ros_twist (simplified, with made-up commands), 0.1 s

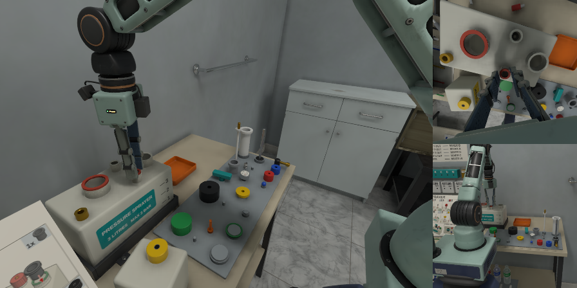R 592 59 947, 0 -1 -100, 50 -86 1, 27. Base. Camera 224 315 1232, 44 -76 -47, -86 -51 3

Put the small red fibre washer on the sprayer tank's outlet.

twist: {linear: {x: 0.000, y: 0.000, z: 0.000}, angular: {x: 0.00, y: 0.00, z: 0.00}}
gripper: {position: 0.035}
cmd_vel: {linear: {x: 0.000, y: 0.000}, angular: {z: 0.00}}
